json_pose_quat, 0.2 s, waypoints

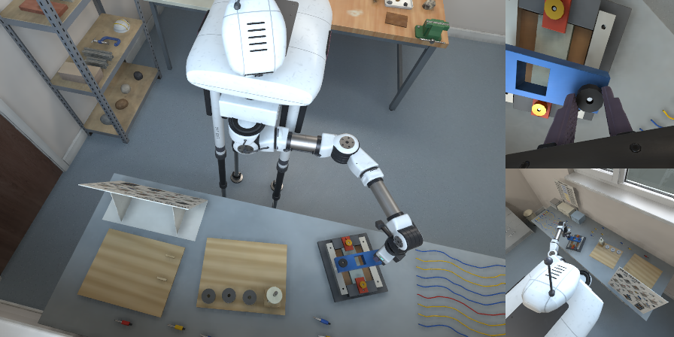R 511 580 138, 0 0 -100, -79 61 0, 30. Base. Camera 888 141 1284, -48 -8 -87, -22 98 3
{"arm": {"position": [0.511, 0.580, 0.138], "rotation": [0.002, -0.441, 0.897, 0.000], "gripper": 0.030}, "base": [0.000, 0.000, 0.000]}

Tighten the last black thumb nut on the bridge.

{"arm": {"position": [0.511, 0.580, 0.137], "rotation": [0.002, -0.573, 0.820, 0.000], "gripper": 0.040}}
